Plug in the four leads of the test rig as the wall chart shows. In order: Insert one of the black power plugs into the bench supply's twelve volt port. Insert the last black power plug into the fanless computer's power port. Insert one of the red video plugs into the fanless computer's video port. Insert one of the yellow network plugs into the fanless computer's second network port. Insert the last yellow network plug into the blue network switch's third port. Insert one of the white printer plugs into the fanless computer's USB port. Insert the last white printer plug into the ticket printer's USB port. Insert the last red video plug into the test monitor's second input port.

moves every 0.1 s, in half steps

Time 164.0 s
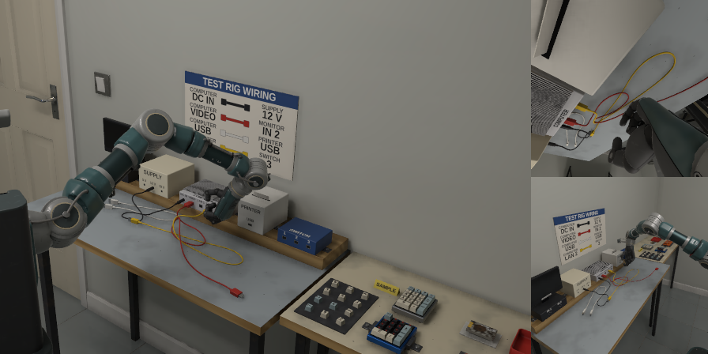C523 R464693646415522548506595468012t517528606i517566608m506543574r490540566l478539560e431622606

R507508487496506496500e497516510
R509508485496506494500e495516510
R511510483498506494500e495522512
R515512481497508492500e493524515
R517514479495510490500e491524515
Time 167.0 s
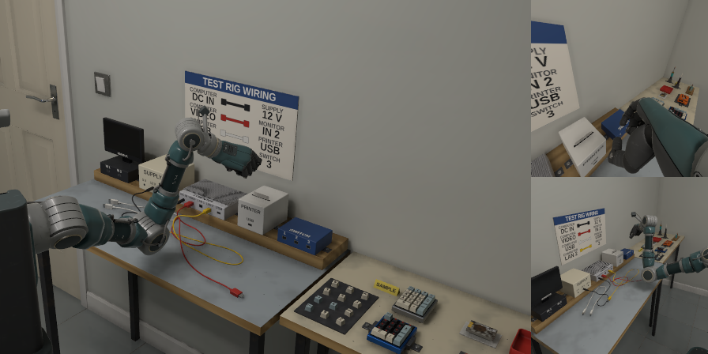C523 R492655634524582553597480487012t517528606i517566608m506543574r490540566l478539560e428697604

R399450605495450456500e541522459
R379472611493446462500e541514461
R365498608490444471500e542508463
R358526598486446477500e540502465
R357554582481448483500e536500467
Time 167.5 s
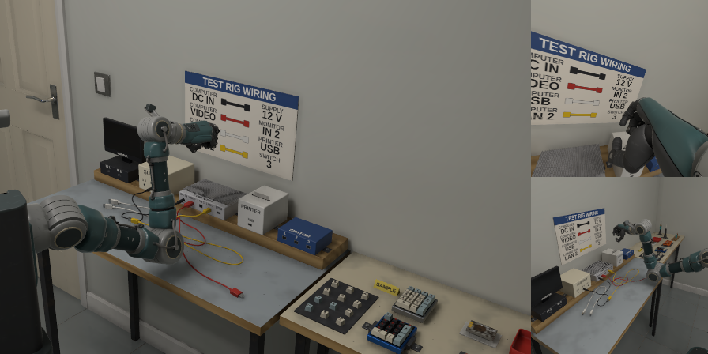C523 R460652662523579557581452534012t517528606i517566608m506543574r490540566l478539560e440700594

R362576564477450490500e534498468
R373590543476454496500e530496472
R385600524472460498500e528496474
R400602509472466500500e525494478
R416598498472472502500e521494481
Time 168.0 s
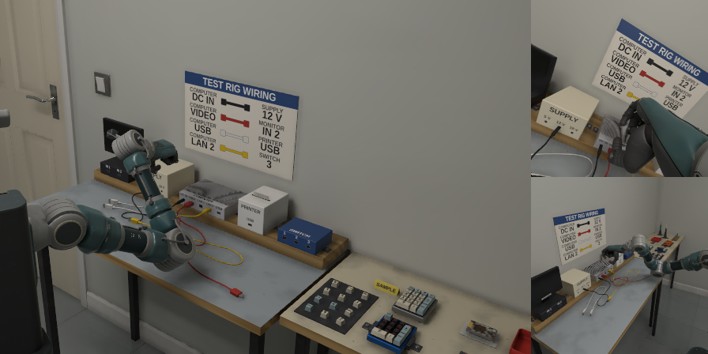C523 R427677672509591542557461573012t517528606i517566608m506543574r490540566l478539560e448699587

R429592489472476504500e517494483
R443582482474480504500e515494485
R454572479478486504500e513496487
R464558478482490503500e511496489
R475542482486492503500e507496491
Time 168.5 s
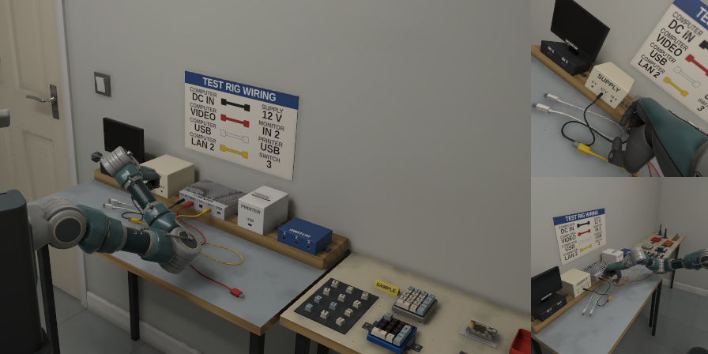C523 R412699667502598521545480587012t517528606i517566608m506543574r490540566l478539560e452697583

R485528485490494501500e506498494
R491514491e504500496
hold
hold
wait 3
R500496500
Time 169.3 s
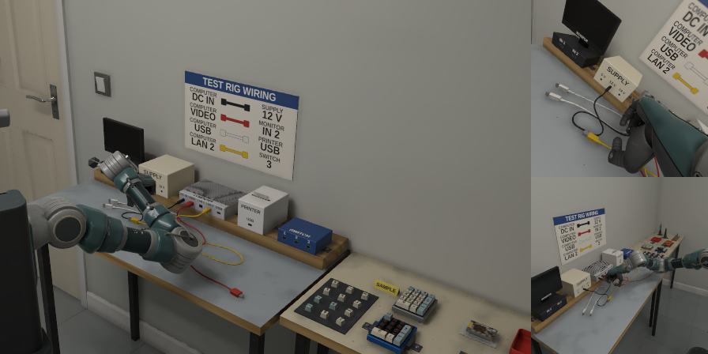C523 R410703665501599517542484589012t517528606i517566608m506543574r490540566l478539560e453696583

hold
R500498498
hold
hold
R500512498t500499500
R500530502t500504499i501496499m500500499r500500499l501500499
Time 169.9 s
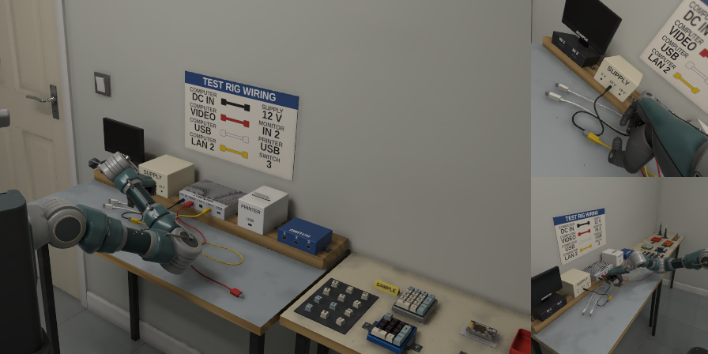C523 R410705665501599517542484589012t517528606i517566608m506543574r490540566l478539560e453696582

R502554506t500501500i500499500m500501500r500500501l501500500
R503570508500500502500t500504499i500496499m500500499r500500499l500500499
R503572508t500500501i499501501m500500501r500500501l500500501
R500564506e499520480
R498550504
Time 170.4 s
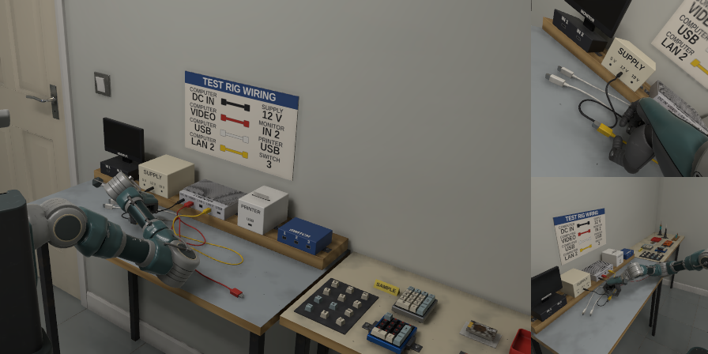C523 R411722668500599517543485589009t517530607i517564608m506543575r490540566l479539560e451703577

R496534502t500499500
R496522502
R498512500
R498508498
Ri500500499
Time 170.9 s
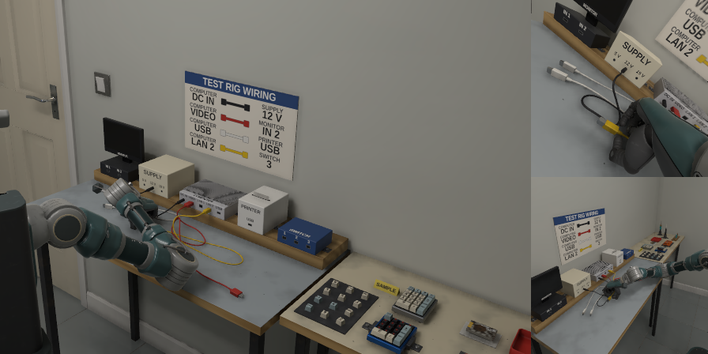C523 R410726668500598517543484589009t517530605i517565608m506543575r490540566l479539560e451705576

hold
hold
R500500498t501504501i501495500
R500496500
R500494500t500504501
Ri500495500
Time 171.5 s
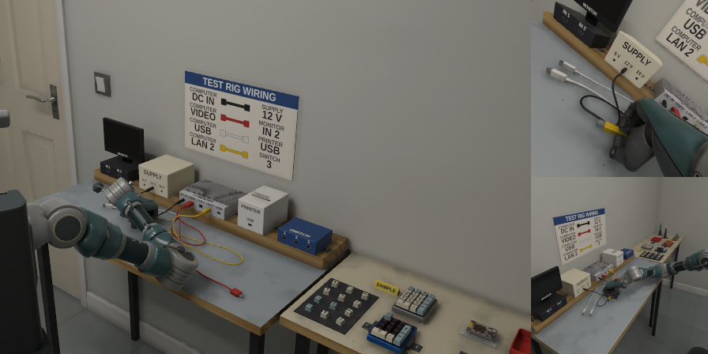C523 R410725669500599517543485589004t518533606i518561608m506543575r490540566l479539560e451705576

Ri500495500
Rt500502500i500495500
Rt500503500i500495500
Ri500495500
Rt501504497i501495497m500500499r500500499l500500499
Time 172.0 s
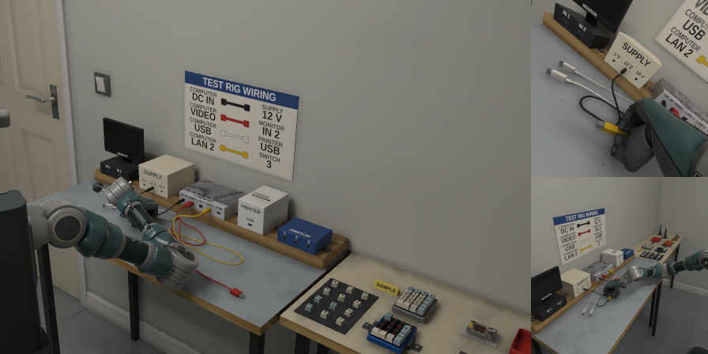C523 R410725669500599517543484589000t517535607i519555609m506543575r490540566l479539560e451705576

Rt502516490i503485490m500500497r500500497l500500497
Rt504526481i506477481l501500497
Rt504526481i506477481m500500497r500500497
Ri506476480m500500497r500500497l501501497
Rt504524482m500500497r500500497
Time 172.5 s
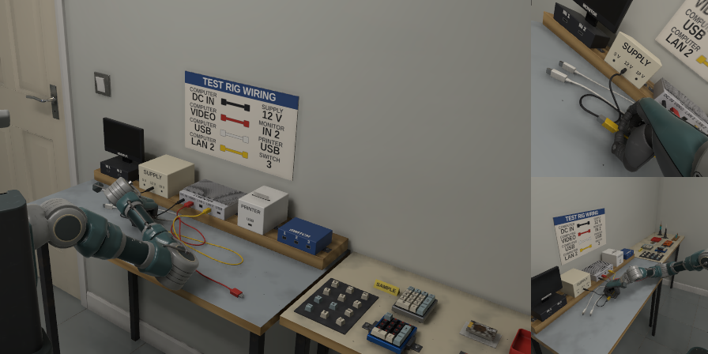C523 R410725669500599517543485589000t518539606i519553608m506543571r490540563l479539557e451705576

Rt503521485i505479483m500500497r500500497
Rt502518488i504482487m500500497r500500497l500500498
Rt502515491i504484490m500500497l500500498
Rm500500497r500501497l500500498
R500494498
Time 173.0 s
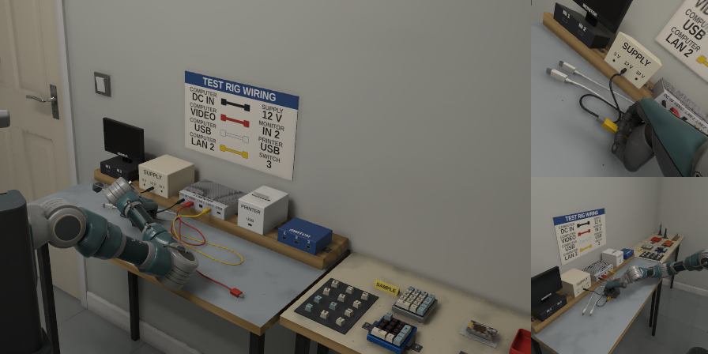C523 R410725669500599517543485589000t518538606i519553609m506544566r490540559l479540553e451705576

R500486496t502516490i504484489m500500497l500501498
R498472496
R498456498t502517490m500501498r499501499
R500436498
R500422498
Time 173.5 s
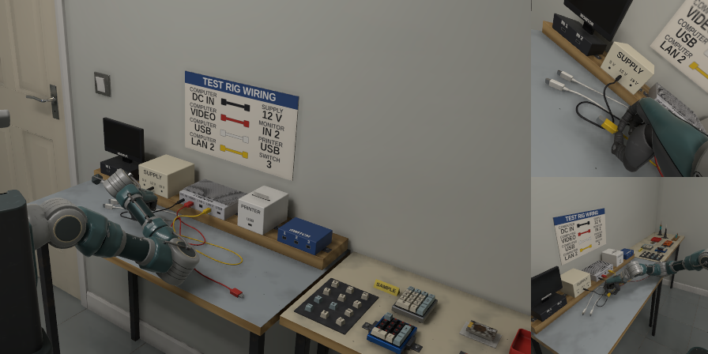C523 R410716669500599517543484589000t518538607i519552609m507544563r490541557l478541551e451702579

R500418496i504484488m500501500r500502499l500501500e506462530
R500428496e506462526
R500448498
R500468498
R500486498
